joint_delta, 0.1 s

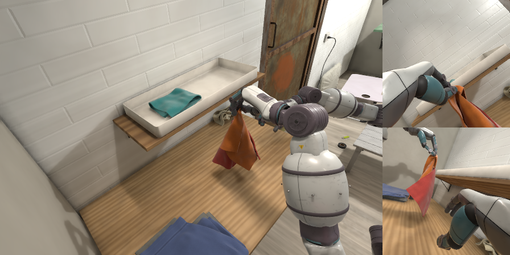R joints 39 49 0 119 75 -43 -5, 709 -275 153, 40 47 -79, 74 34 58, 70, tips 21 13 153, 30 103 154, 6 103 154. L joints 85 22 -27 116 32 -71 18, 814 13 415, 61 -29 -74, -63 40 -67, 0, tips 51 -60 147, 36 -69 155, 7 -57 149. Torso joints 374. Base. Camera 689 638 844, 36 -71 -61, -92 -37 -11

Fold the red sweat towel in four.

R500500500500500500500501t500500500i500500500m500501500 L500500500501500500500500t475480492i493524489m500500500 B500500500
